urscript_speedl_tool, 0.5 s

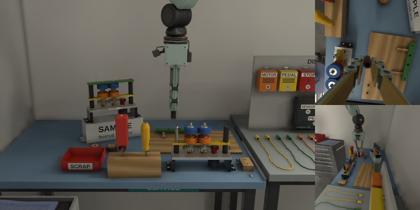R 64 372 1255, -1 100 2, 0 -2 100, 19. Camera 563, 0 29 96, 100 0 0

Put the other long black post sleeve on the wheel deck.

speedl(in_tool([-0.014, -0.185, -0.029, 0.00, 0.00, 0.00]), a=5)
rq_move(240)
